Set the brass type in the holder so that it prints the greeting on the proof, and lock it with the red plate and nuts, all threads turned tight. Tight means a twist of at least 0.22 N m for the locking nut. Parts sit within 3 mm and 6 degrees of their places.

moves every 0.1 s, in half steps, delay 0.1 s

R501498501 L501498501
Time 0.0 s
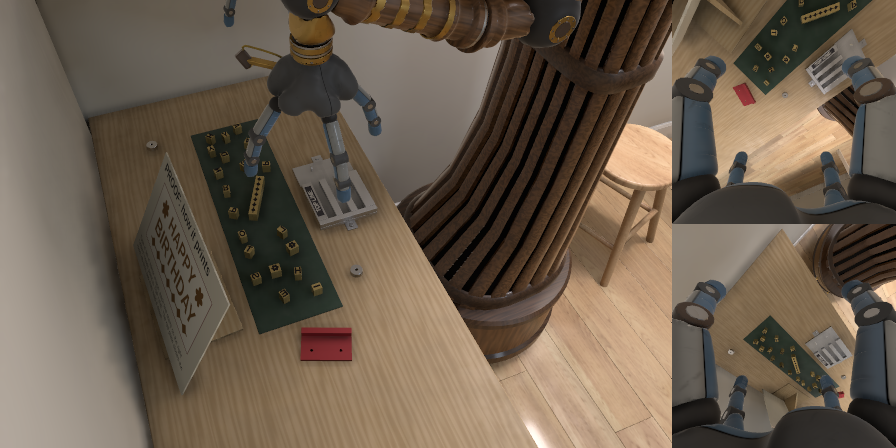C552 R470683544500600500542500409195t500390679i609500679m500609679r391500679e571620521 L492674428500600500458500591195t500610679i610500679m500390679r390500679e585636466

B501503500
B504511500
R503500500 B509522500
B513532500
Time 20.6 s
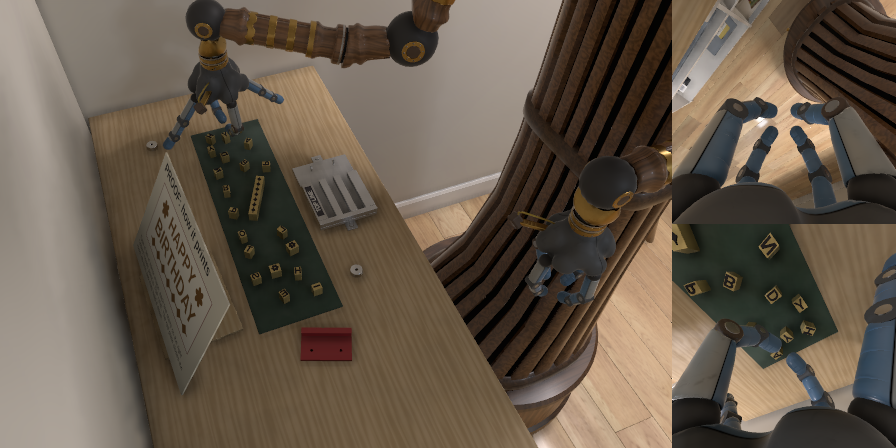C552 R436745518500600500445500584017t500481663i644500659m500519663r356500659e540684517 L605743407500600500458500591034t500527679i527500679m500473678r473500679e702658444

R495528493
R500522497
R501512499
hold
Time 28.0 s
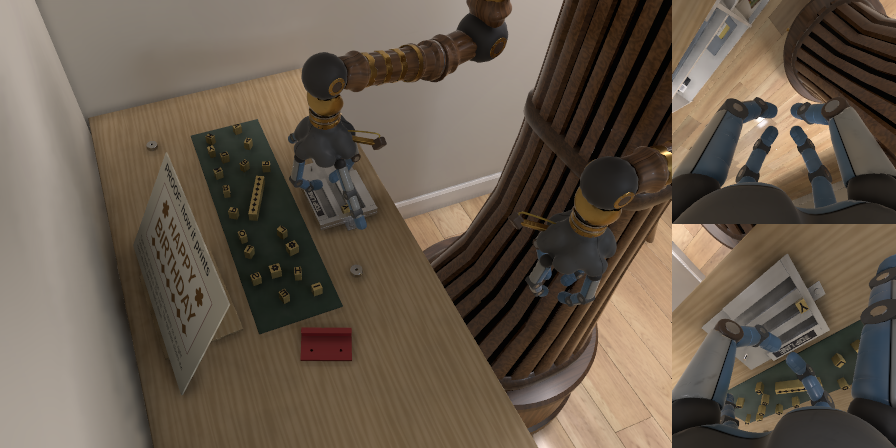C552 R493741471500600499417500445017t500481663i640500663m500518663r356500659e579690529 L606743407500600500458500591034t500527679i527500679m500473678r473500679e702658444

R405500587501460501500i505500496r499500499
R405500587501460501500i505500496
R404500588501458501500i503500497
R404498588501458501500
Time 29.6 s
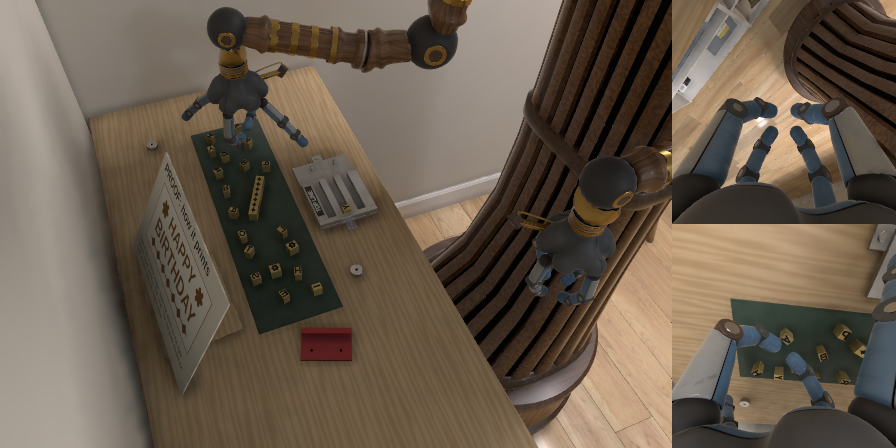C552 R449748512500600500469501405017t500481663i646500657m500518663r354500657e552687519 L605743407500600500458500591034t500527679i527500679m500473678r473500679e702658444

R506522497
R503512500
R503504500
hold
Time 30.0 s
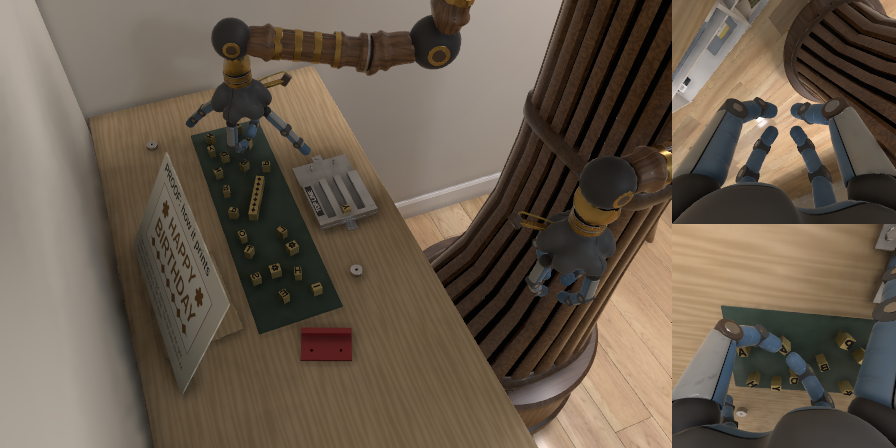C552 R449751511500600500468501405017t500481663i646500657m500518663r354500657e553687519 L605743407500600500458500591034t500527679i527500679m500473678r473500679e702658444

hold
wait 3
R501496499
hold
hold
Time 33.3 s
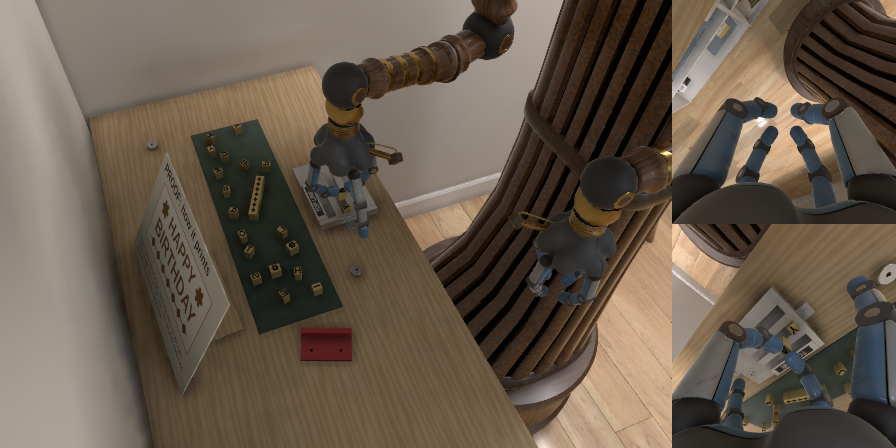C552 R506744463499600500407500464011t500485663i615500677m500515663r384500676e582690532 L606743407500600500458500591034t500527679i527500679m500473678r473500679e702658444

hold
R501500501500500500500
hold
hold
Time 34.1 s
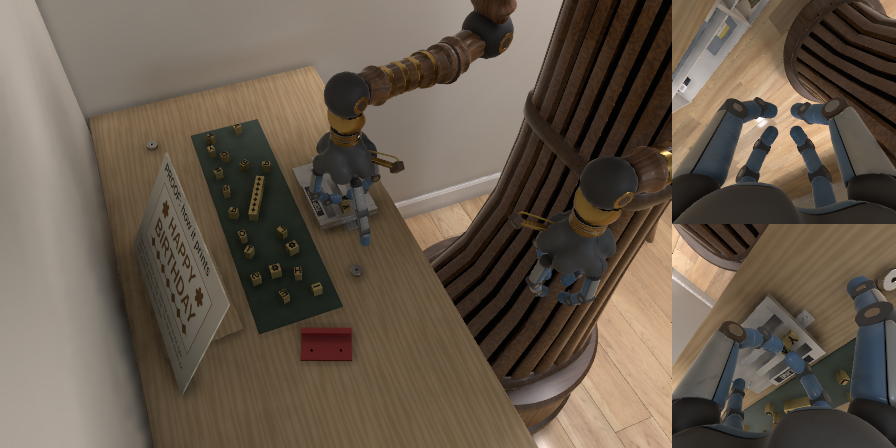C552 R506747463500600500407500464011t500485663i615500677m500515663r384500677e582690532 L606743407500600500458500591034t500527679i527500679m500473678r473500679e702658444

hold
hold
R501506501
R501512499
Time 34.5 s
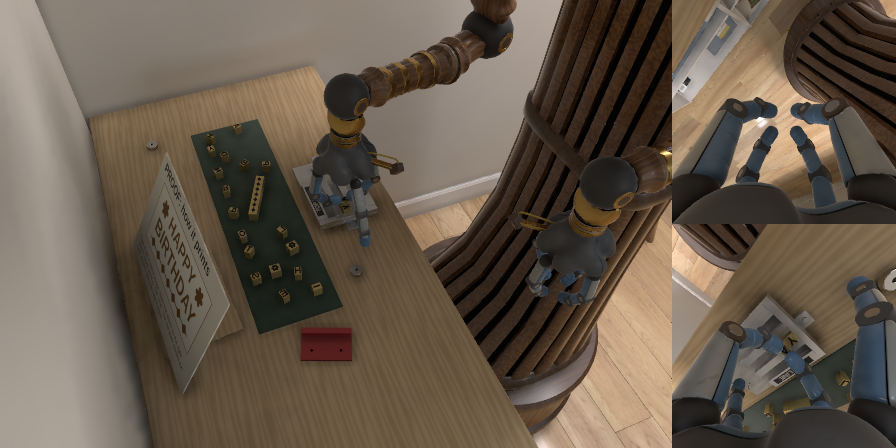C552 R506747463500600500407500464011t500485663i615500677m500515663r384500676e582690532 L606743407500600500458500591034t500527679i527500679m500473678r473500679e702658444

R503510497
R504504496
hold
hold
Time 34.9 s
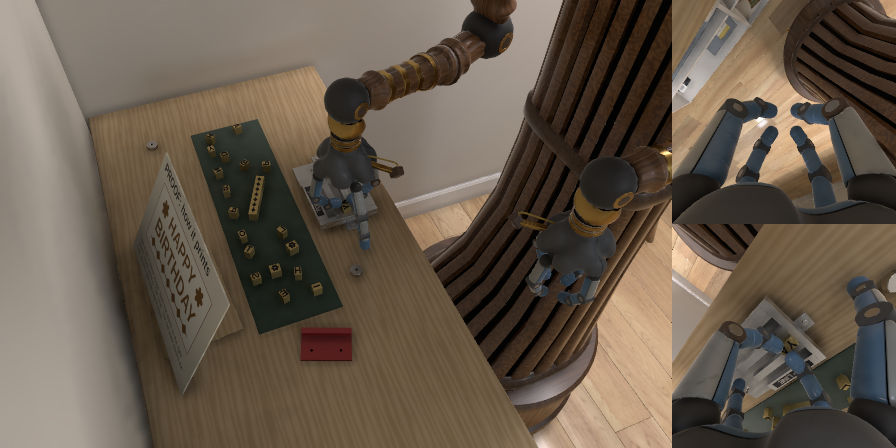C552 R506749462500600500407500464011t500485663i615500677m500515663r384500677e582690532 L605743407500600500458500591034t500527679i527500679m500473678r473500679e702658444

Rt500506495m500490493
Rt500501500m500499500
Rt500499500m500501500
Rt500498500m501502500
Rt500497500m501503500
Rt500497500
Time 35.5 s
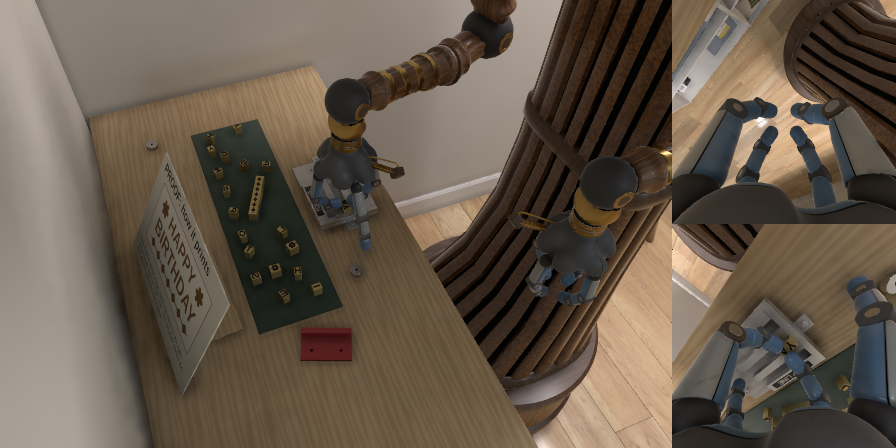C552 R506749462500600500407500464012t500484663i615500677m500516664r384500677e582690532 L606743407500600500458500591034t500527679i527500679m500473678r473500679e702658444

Ri510500495m500502500r490500495
Ri517500491r481500489
R500492500i520500488m500500499r480500488
R500478500i516500489r482500488
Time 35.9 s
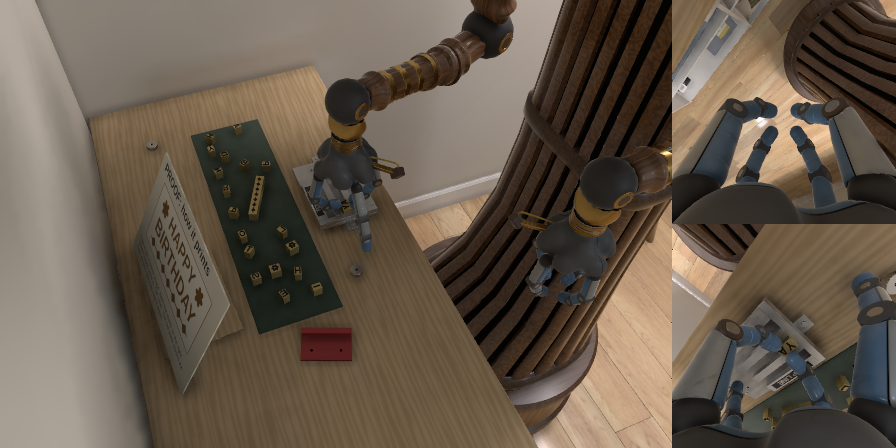C552 R506749462500600500407500464018t500481663i627500671m500519664r371500670e582690532 L606743407500600500458500591034t500527679i527500679m500473678r473500679e702658444

R488468508i514500489r489500492
R463460523i510500492r492500494
R434468540500498500500
R405484554i503500497r497500498
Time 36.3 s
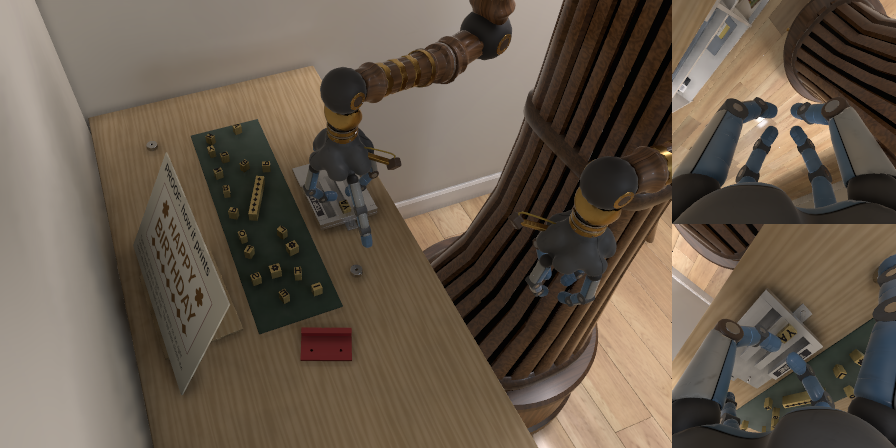C552 R500742465499600500407499464017t500481663i643500659m500518663r356500659e579690529 L606743407500600500458500591034t500527679i527500679m500473678r473500679e702658444

R391496563501498499500i502500499
R388498566500496500500
R388498566r499500499
R388498566501498501500
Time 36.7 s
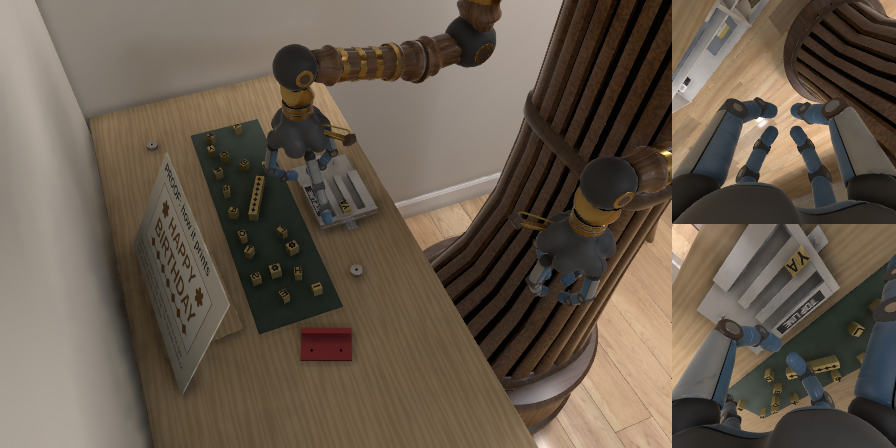C552 R477741478501600499408500461017t500481663i647500657m500518663r356500659e567690522 L605743407500600500458500591034t500527679i527500679m500473678r473500679e702658444

R388498566501498501500r498500498
R388498563501498501500
R391500563502498504500
R395500561502498504500
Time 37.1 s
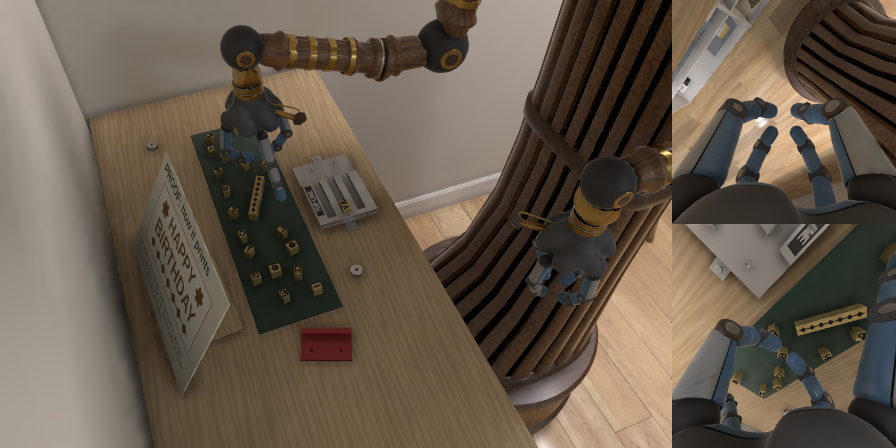C552 R455741491501600499409501459017t500481663i646500658m500518663r356500659e554688516 L605743407500600500458500591034t500527679i527500679m500473678r473500679e702658444

R416504551503498503500r497500497
R448514531
R477516517
R495506506
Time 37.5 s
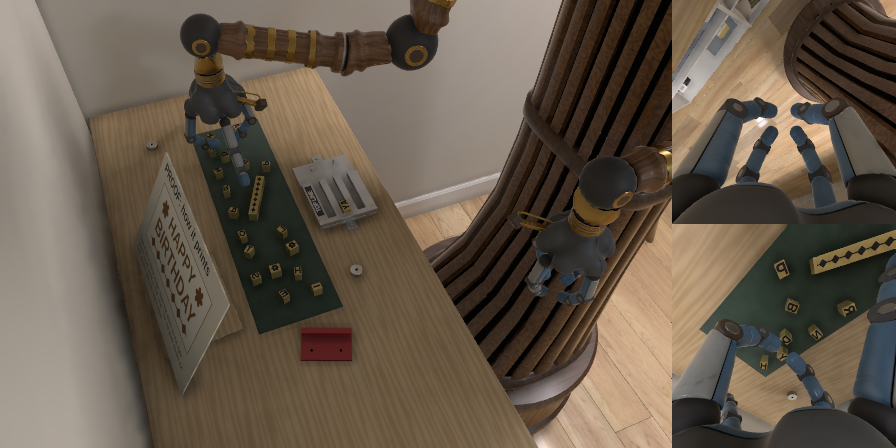C552 R437743501501600500409501458017t500481663i646500658m500518663r356500660e539683513 L605743407500600500458500591034t500527679i527500679m500473678r473500679e702658444

R501500501500500503500
hold
hold
R504514493500496500500
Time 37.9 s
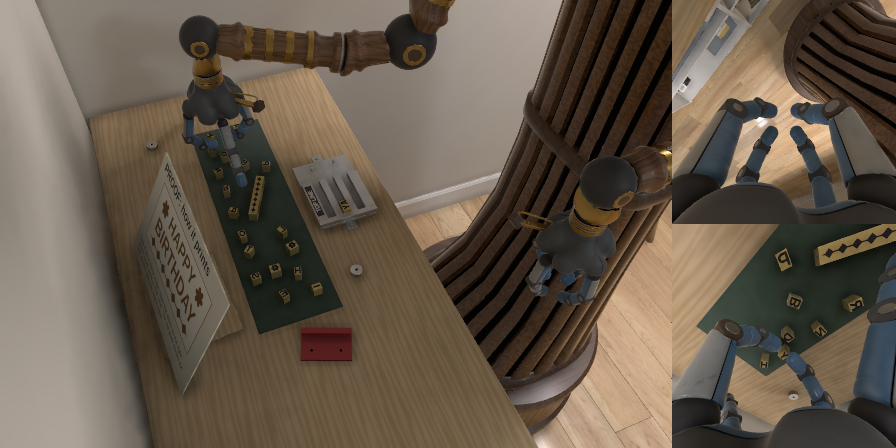C552 R436744502500600500409500458017t500481663i646500658m500518663r356500660e539683513 L606743407500600500458500591034t500527679i527500679m500473678r473500679e702658444

R506528487500492500500
R507530490
R504522496
R504512498
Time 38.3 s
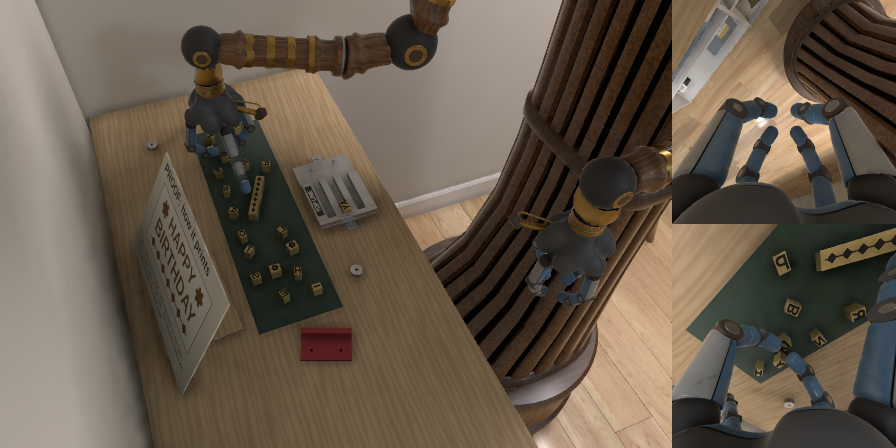C552 R436749500500600500411500455017t500481663i646500658m500518663r356500660e540683513 L605743407500600500458500591034t500527679i527500679m500473678r473500679e702658444

hold
hold
Rt500504499m500497500r498500498
Rt500506499m500495500
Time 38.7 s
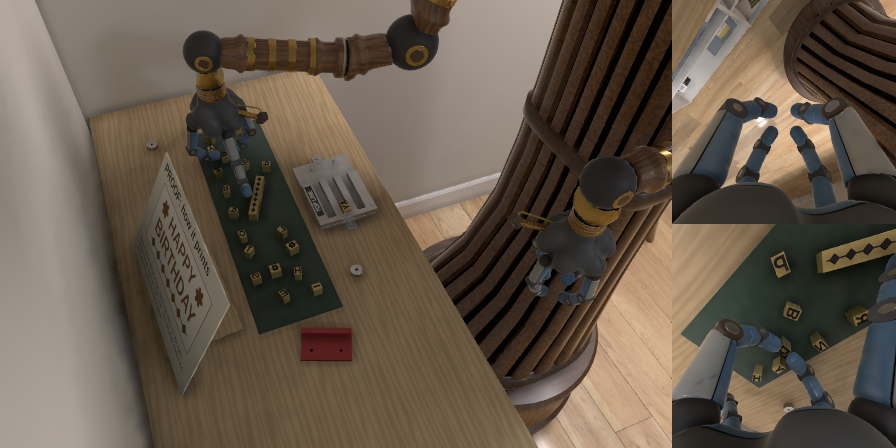C552 R437751500500600500411500455016t500482663i646500658m500518663r356500660e540683513 L605743407500600500458500591034t500527679i527500679m500473678r473500679e702658444

hold
Rt500500501m500495500
Rt500504497i499500501m500494495r498500498
Rt500508493i495500504m500487490r502500501
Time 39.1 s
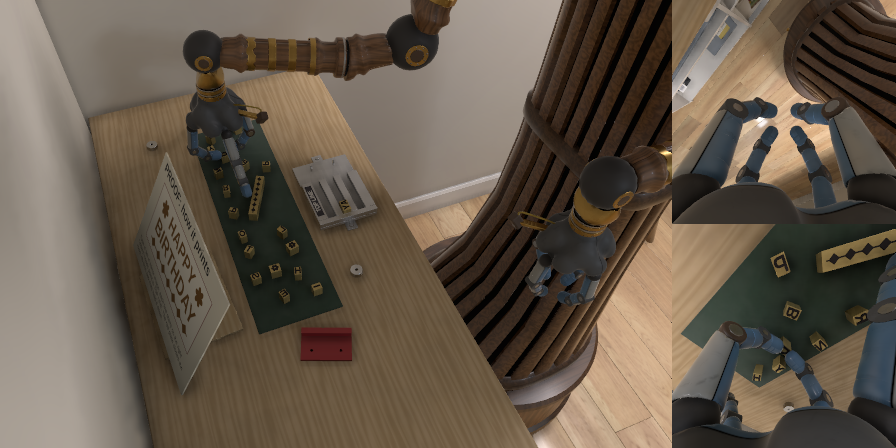C552 R437751500500600500411500455011t500485664i646500658m500515664r357500661e540683513 L605743407500600500458500591034t500527679i527500679m500473678r473500679e702658444

R501498501t500512490i491500507m500483485r505500504
R501478501i492500507r507500505
R506456497500494500500t500513490i492500506m499481485r505500504
R526446486500468500500i492500506r503500502
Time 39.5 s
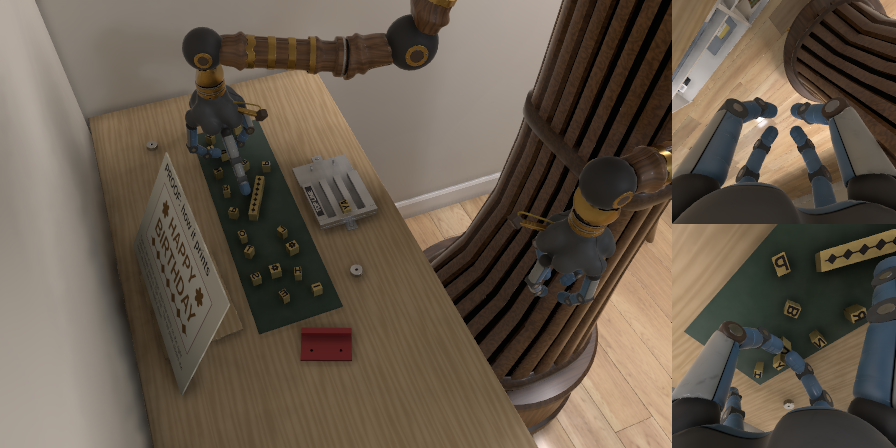C552 R437748500500600500411500454011t500485663i638500665m500515664r368500669e540683513 L605743407500600500458500591034t500527679i527500679m500473678r473500679e702658444

R550448478500438500500i492500506r501500501
R571466467500412500500i492500505
R583486459500396500500i495500503r502500501
R587498458501390499500
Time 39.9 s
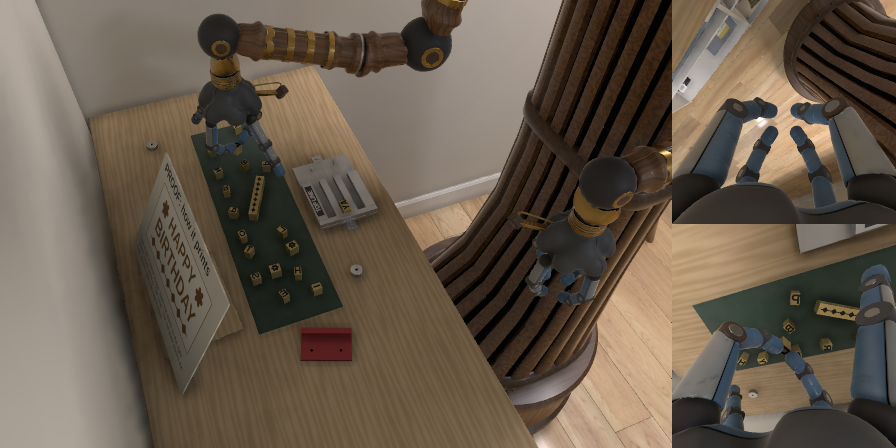C552 R448739494499600500446499416011t500485663i627500672m500516664r370500670e547686515 L605743407500600500458500591034t500527679i527500679m500473678r473500679e702658444

R587500458500390497500i497500502
R586502456500390497500i496500502r504500502
R586502459501390499500
R586500459501390499500r505500503
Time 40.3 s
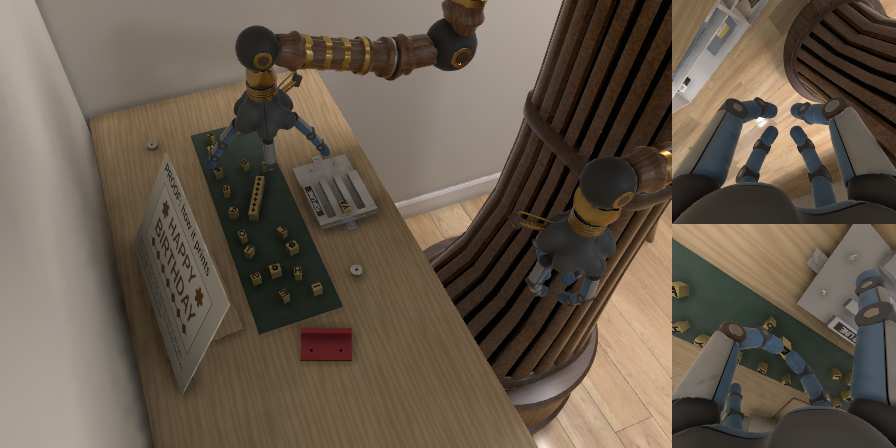C552 R467739485499600500527501404011t500485663i623500674m500516664r374500672e561689520 L605743407500600500458500591034t500527679i527500679m500473678r473500679e702658444

R587498458499390499500i497500501r505500503
R586498459499392499500
R586500459500392497500i497500501r502500501
R586500459501390499500i496500502
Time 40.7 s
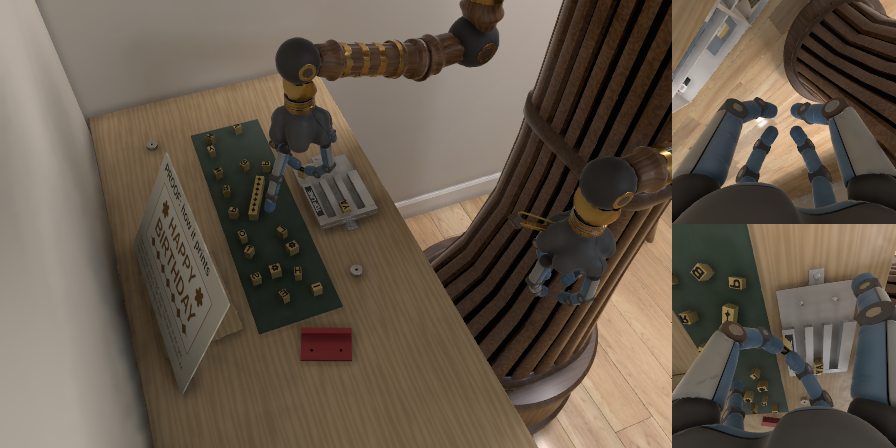C552 R486739476499600500590501456011t500485663i620500675m500516664r379500675e574690525 L606743407500600500458500591034t500527679i527500679m500473678r473500679e702658444

R583504459500394500500
R568518467499414499500
R550532478500438497500
R525532490499466499500
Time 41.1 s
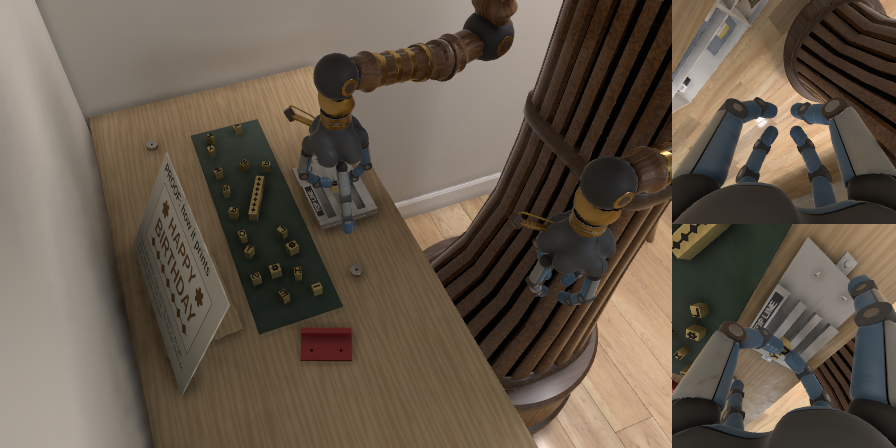C552 R502742468499600500596500527011t500485663i616500677m500516664r379500675e582690530 L606743407500600500458500591034t500527679i527500679m500473678r473500679e702658444

R507524498
R500512500
hold
R501500501
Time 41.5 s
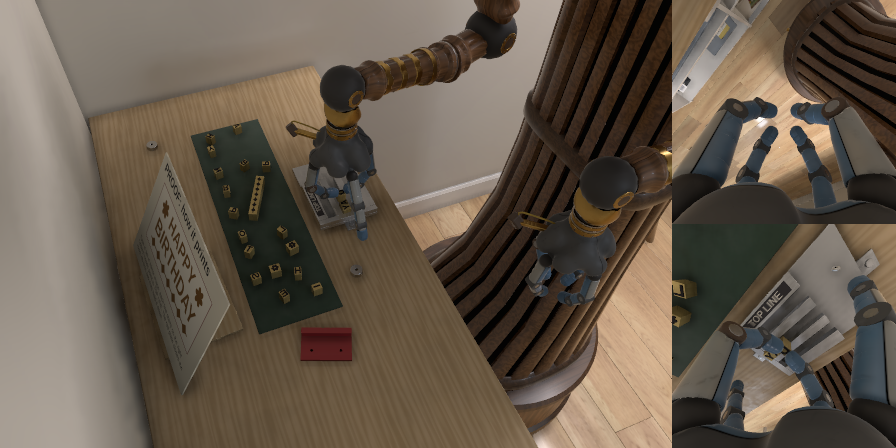C552 R504746467500600500593500536011t500485663i616500677m500516664r379500675e584690532 L606743407500600500458500591034t500527679i527500679m500473678r473500679e702658444

R501500501500500500500
hold
R499504499
R499508499
hold
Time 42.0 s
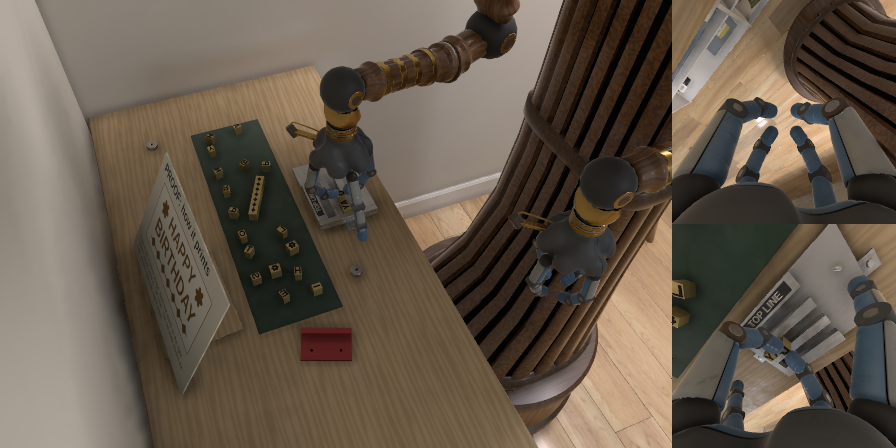C552 R504747467500600500593500536011t500485663i616500677m500516664r379500675e584690532 L606743407500600500458500591034t500527679i527500679m500473678r473500679e702658444

R500502500
hold
hold
hold
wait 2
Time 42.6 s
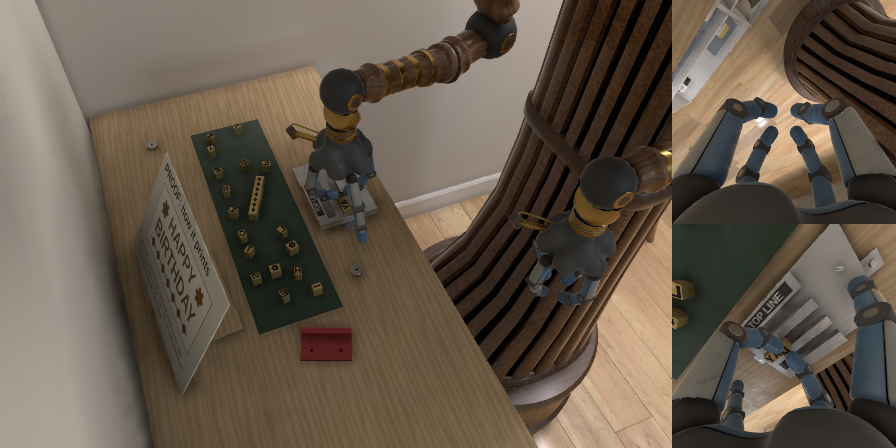C552 R504748467500600500593500536011t500485663i616500677m500516664r379500675e584690532 L606743407500600500458500591034t500527679i527500679m500473678r473500679e702658444

R499500501
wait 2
R500506500
R501512499
R501512496
R501504496
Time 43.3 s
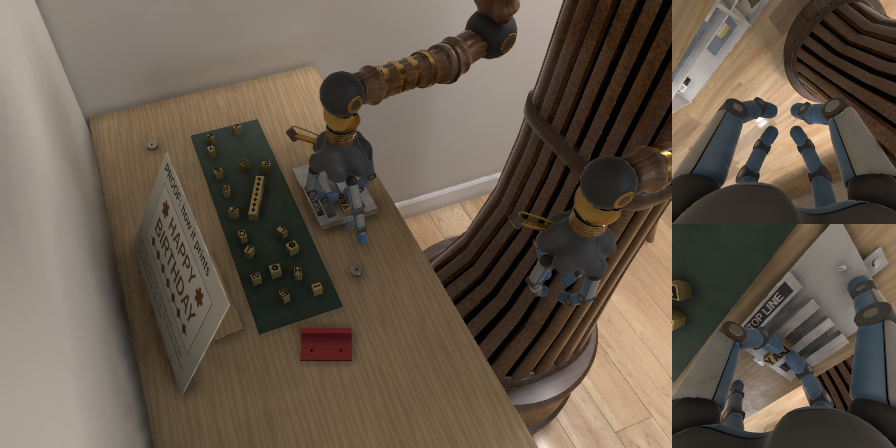C552 R504749466500600500593500536011t500485663i616500677m500516664r379500675e584690532 L606743407500600500458500591034t500527679i527500679m500473678r473500679e702658444

R501502496
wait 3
Rt500506495m499490493r501500500
Rt500499500m500499500r500501500
Rm500501500r499500500
Rt500498500m500502500r499500500
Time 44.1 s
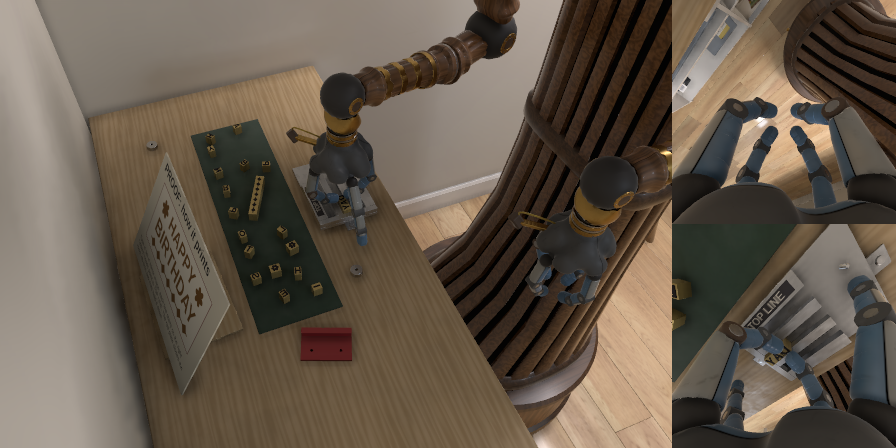C552 R504750466500600500593500536011t500485663i616500677m501516664r379500675e584690532 L606743407500600500458500591034t500527679i527500679m500473678r473500679e702658444

Rt500497500m500503500
Rt500497500
Rm500502500
hold
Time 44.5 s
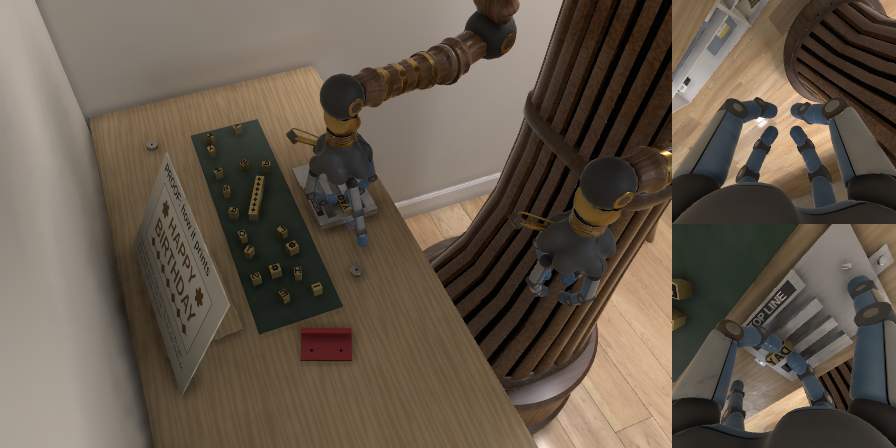C552 R504750465500600500593500536017t500482663i616500677m501519664r378500675e584690531 L606743407500600500458500591034t500527679i527500679m500473678r473500679e702658444

R501492501
R501480501i515500492m499500500r489500493
R495466490500510500500i520500488m499499500r487500492
R486458471500532500500i521500487r487500491
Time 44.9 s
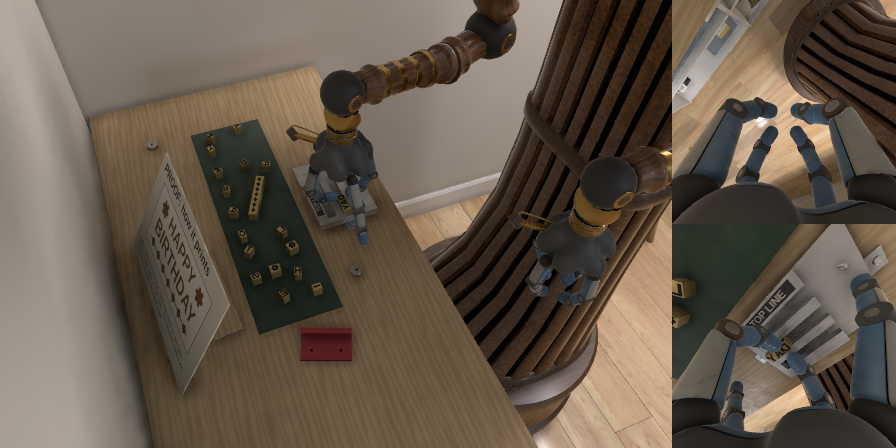C552 R503746465500600500594500533018t500481663i628500671m500519664r370500670e583690531 L606743407500600500458500591034t500527679i527500679m500473678r473500679e702658444

R475466453500554500500i515500489m500499499r489500492
R467482438500572500500i510500492
R464494429501582499500i505500495r492500494
R463498425500584500500
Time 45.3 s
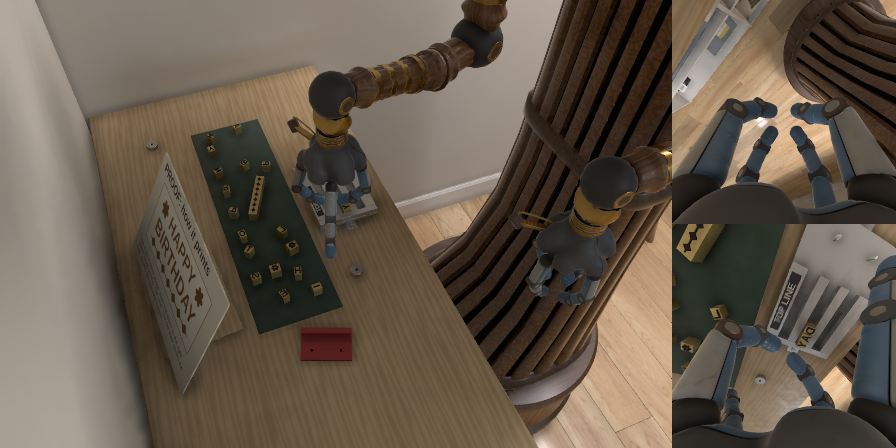C552 R498741454500600500600500491017t500481663i640500663m500518663r362500664e575690524 L606743407500600500458500591034t500527679i527500679m500473678r473500679e702658444

R463498425499584501500r495500495
R464498427497584500500i508500493r495500495
R466498428497584500500
R466498428499584501500i505500496
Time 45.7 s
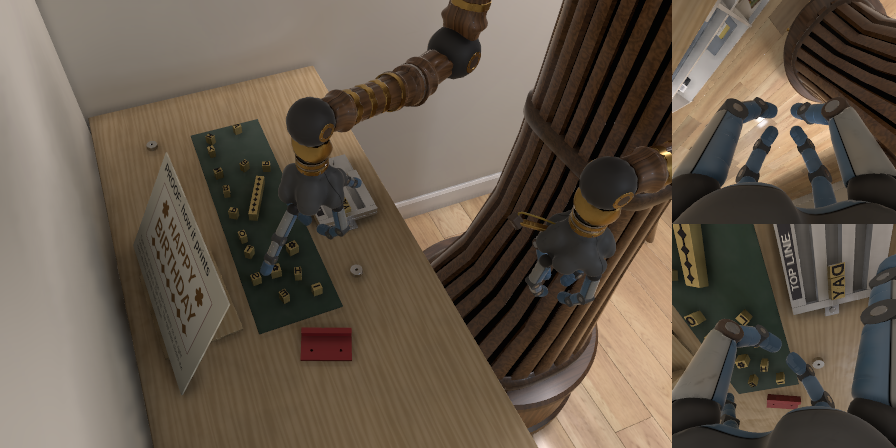C552 R489741437500600500573500432017t500481663i643500661m500518663r356500659e562689513 L605743407500600500458500591034t500527679i527500679m500473678r473500679e702658444

R463500428499586501500
R463502428497584500500e459476438
R472508447497562500500
R487516469499534501500
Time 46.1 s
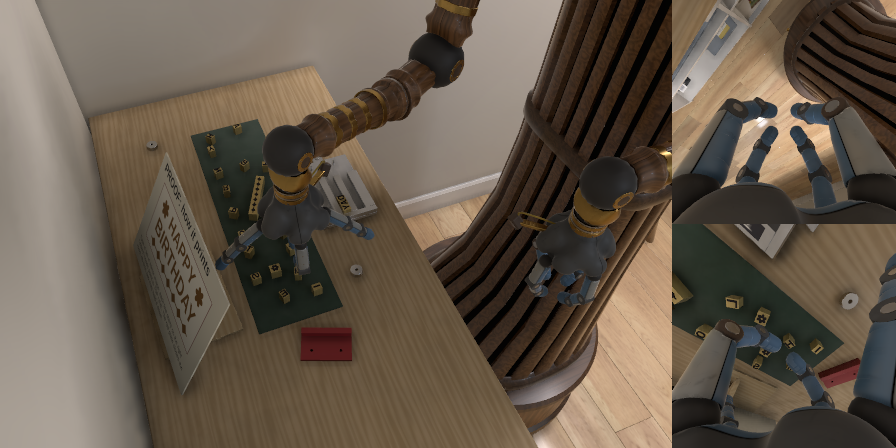C552 R481742421500600500519500402017t500481663i645500658m500518663r354500657e551684500 L605743407500600500458500591034t500527679i527500679m500473678r473500679e702658444

R497512492499516501500
hold
hold
R500500503
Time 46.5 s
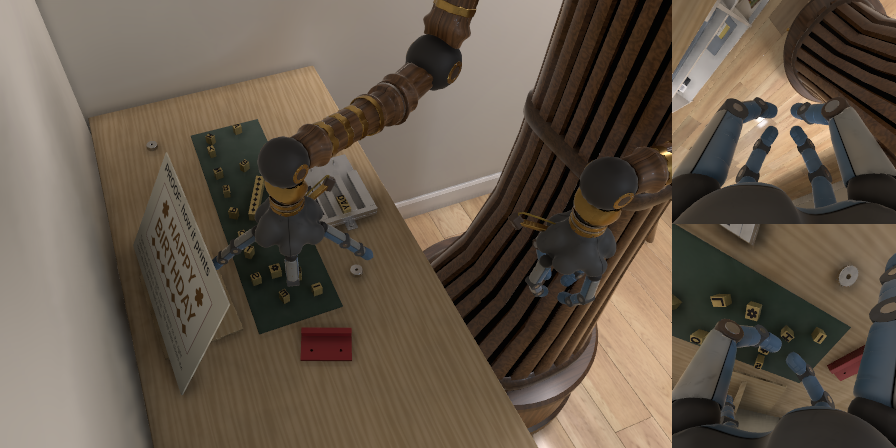C552 R480744419500600500508500400017t500481663i645500658m500518663r354500657e549682496 L606743407500600500458500591034t500527679i527500679m500473678r473500679e702658444

R501502501
R507512501
R513526504
R511530502
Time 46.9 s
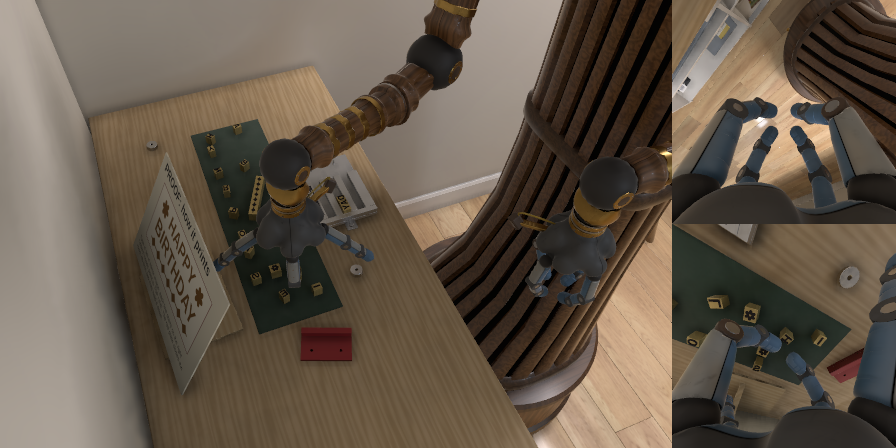C552 R481746419500600500508500400017t500481663i645500658m500518663r354500657e550683497 L605743407500600500458500591034t500527679i527500679m500473678r473500679e702658444

R506524503
R503512503
R501504501
hold
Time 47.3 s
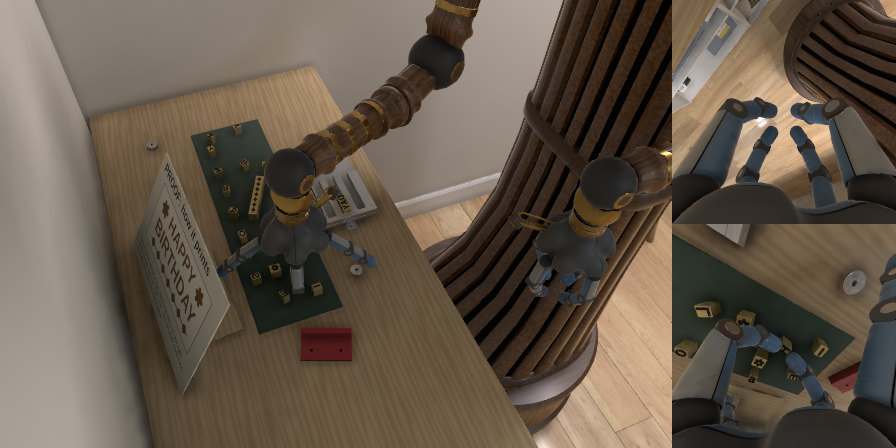C552 R482751419500600500509500400017t500481663i645500658m500518663r354500657e551683497 L606743407500600500458500591034t500527679i527500679m500473678r473500679e702658444

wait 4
R502498504
hold
hold
hold
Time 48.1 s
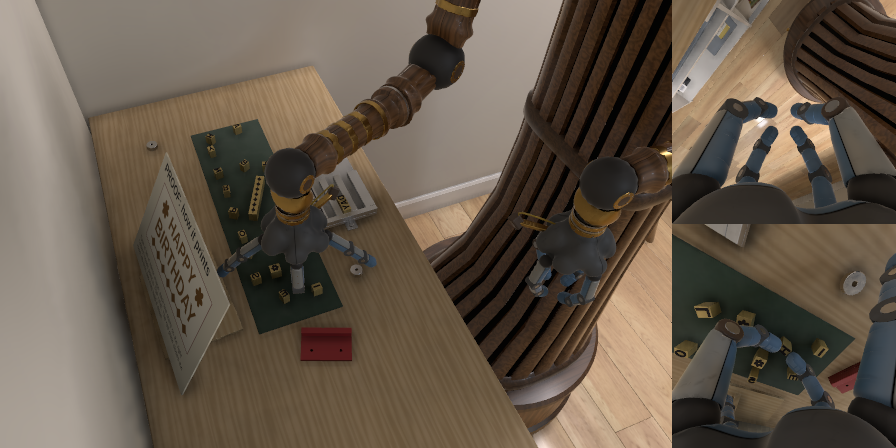C552 R482751419500600500509500400017t500481663i645500658m500518663r354500657e551683498 L606743407500600500458500591034t500527679i527500679m500473678r473500679e702658444

Rt500505499m500495500
hold
Rt500505500m500495500
Rt500501499m500498498
Rt500505496i498500502m500491493r504500503
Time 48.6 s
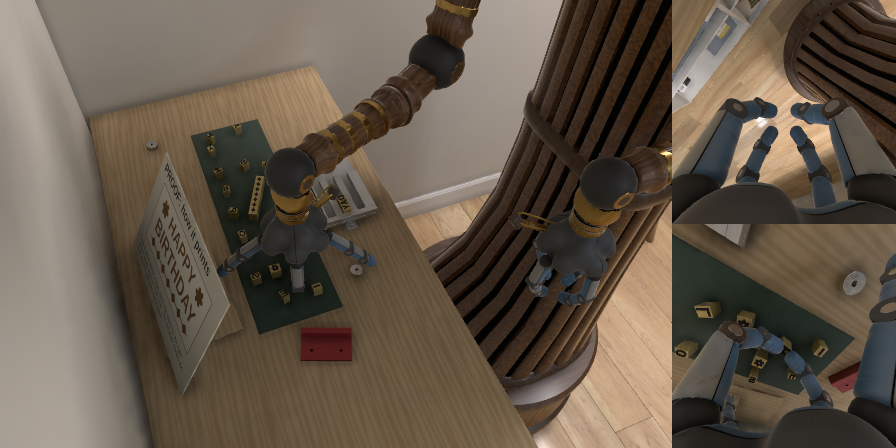C552 R482751419500600500509500400011t500485664i645500658m500516664r354500657e551683498 L606743407500600500458500591034t500527679i527500679m500473678r473500679e702658444

Rt500509492i494500505m500485488r506500505
R501490501t500511491i492500506m500482486r508500506
R501468501i492500506r508500506
R506450514500510500500t500512491i492500506r508500506
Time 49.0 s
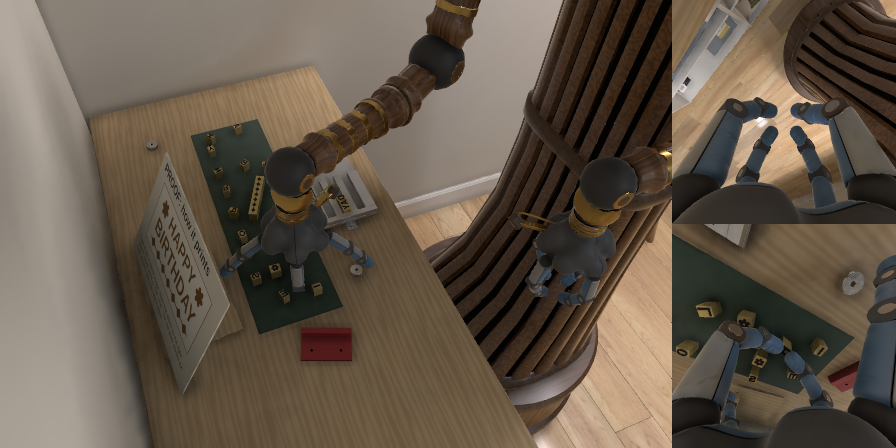C552 R482749419500600500509500400011t500485663i638500664m500515663r361500663e551683498 L605743407500600500458500591034t500527679i527500679m500473678r473500679e702658444

R518444543500530500500i492500505r508500505
R529456575500550500500i492500505r508500505
R540476601500570500500i492500505r508500505
R546494615501580499500i492500505r506500504
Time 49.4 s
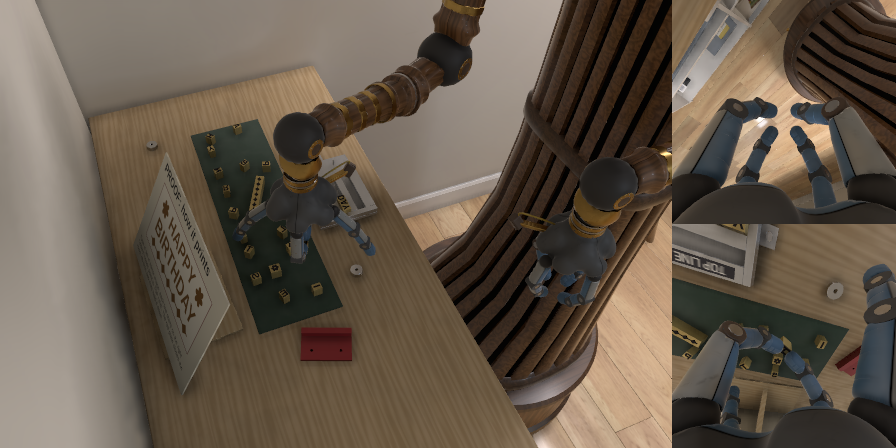C552 R487739430499600499481499402011t500485663i629500670m500515663r370500669e556686504 L606743407500600500458500591034t500527679i527500679m500473678r473500679e702658444

R547500621501584499500i491500505r506500504
R547502618501584499500t500512490i492500504r507500504
R547502618501582499500i494500503r507500504
R543510604501574499500i495500502r507500504
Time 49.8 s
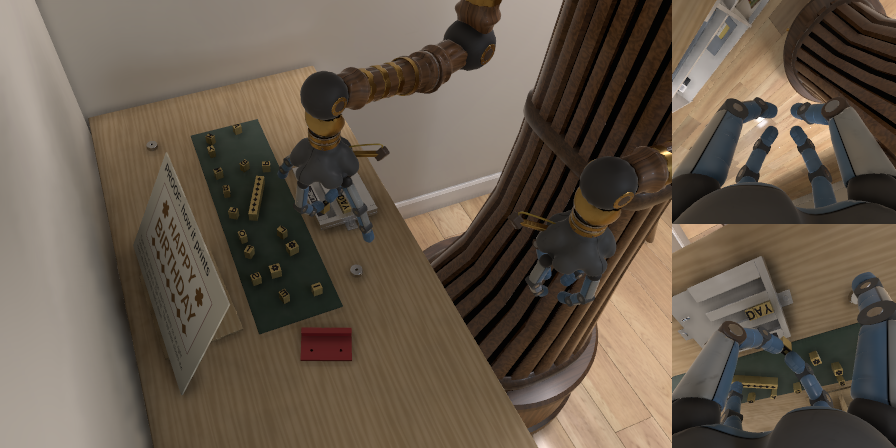C552 R498739459499600500421499438011t500485663i619500676m500515663r379500674e575690526 L605743407500600500458500591034t500527679i527500679m500473678r473500679e702658444

R532526581501556499500
R521534549501534499500
R508530521501514499500
R502518504
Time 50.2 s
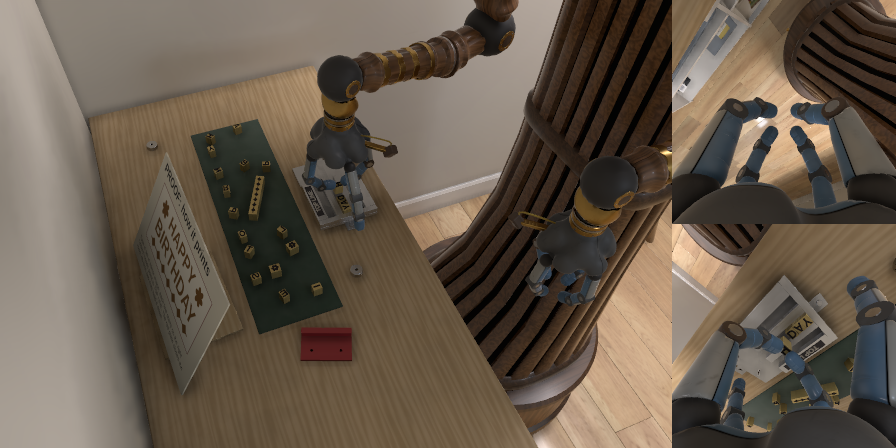C552 R503744470500600500407500464011t500485663i615500677m500515663r384500677e583690534 L606743407500600500458500591034t500527679i527500679m500473678r473500679e702658444

R500508500
hold
hold
R504504498
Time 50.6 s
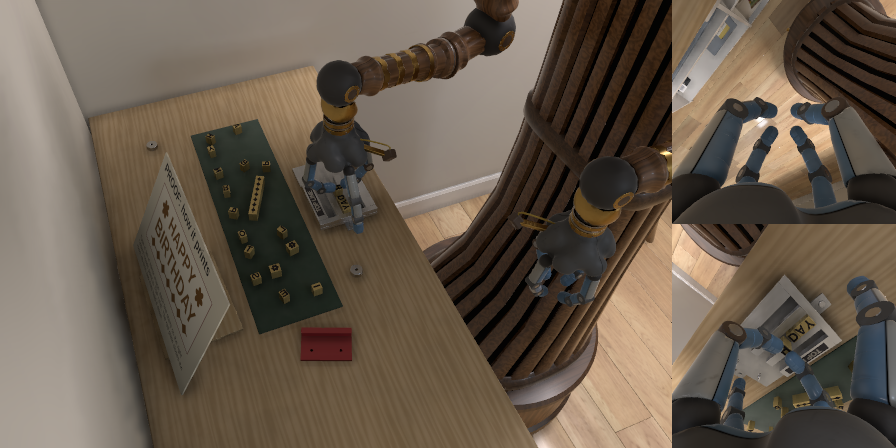C552 R502746470500600500407500464011t500485663i615500677m500515663r384500677e584690534 L606743407500600500458500591034t500527679i527500679m500473678r473500679e702658444

R505508494
R504506496
hold
hold
